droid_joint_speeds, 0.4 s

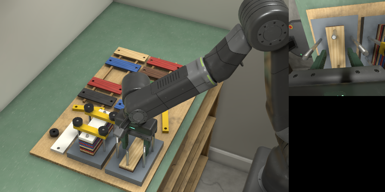R joints -27 32 93 0 56 -63, 493 152 64, 0 0 -100, 100 1 0, 56. Torso joints 412. Base. Camera 153 911 1008, 29 -69 -66, -91 -41 3

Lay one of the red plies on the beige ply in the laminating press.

[0.00, -0.26, -0.23, 0.00, 0.48, 0.00, 0.49, 0.000, 0.000, 0.000, 0.000]
